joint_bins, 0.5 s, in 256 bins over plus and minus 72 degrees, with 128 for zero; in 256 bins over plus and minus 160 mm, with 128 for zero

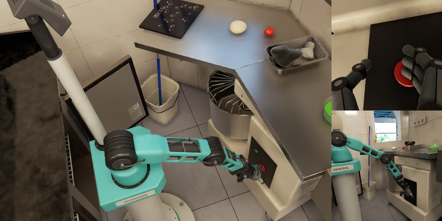R joints 5 113 45 -5 -11 -98, 634 -27 436, 55 4 -84, -7 100 0, 46, tips 0 -31 121, 19 30 123, 0 30 123, -19 29 122. Camera 154 -626 2077, 6 59 -80, 95 -28 -14

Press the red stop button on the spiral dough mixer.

128 127 132 128 125 128 111 128 128 128 128 128 128 128 128 128 128 128 128
